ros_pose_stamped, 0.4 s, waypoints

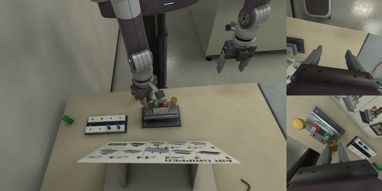R 451 -77 149, -1 0 -100, 67 -74 0, 25. L 386 280 192, 1 0 -100, 12 99 0, 76. Base. Camera 837 -75 719, -59 -2 -81, 11 99 -10
right_pose: {position: {x: 0.4513, y: -0.0769, z: 0.1490}, orientation: {x: -0.934, y: -0.358, z: 0.003, w: 0.000}}
right_gripper: {position: 0.0247}
left_pose: {position: {x: 0.3859, y: 0.2795, z: 0.1921}, orientation: {x: 0.058, y: 0.998, z: 0.000, w: 0.003}}
left_gripper: {position: 0.0758}
base: {forward: 0.0000, left: 0.0000, turn_left: 0.000}

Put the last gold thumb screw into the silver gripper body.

right_pose: {position: {x: 0.4516, y: -0.0774, z: 0.1484}, orientation: {x: -0.969, y: -0.246, z: 0.002, w: 0.000}}
right_gripper: {position: 0.0397}
left_pose: {position: {x: 0.3858, y: 0.2797, z: 0.1921}, orientation: {x: 0.058, y: 0.998, z: 0.000, w: 0.003}}
base: {forward: 0.0000, left: 0.0000, turn_left: 0.001}
